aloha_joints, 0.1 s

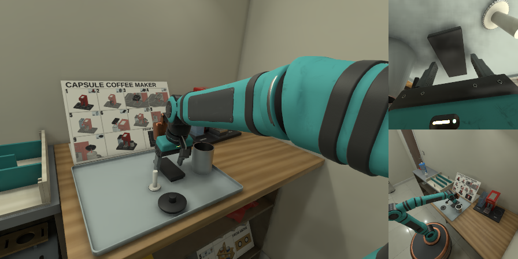R joints 18 -18 125 3 56 -12, 507 -137 890, 29 -4 -96, 14 99 0, 80. Camera 28 239 1250, 66 -67 -34, -68 -73 9
[0.321, -0.310, 2.174, 0.060, 0.982, -0.211, 0.73]

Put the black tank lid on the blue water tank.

[0.321, -0.308, 2.180, 0.060, 0.972, -0.212, 0.73]
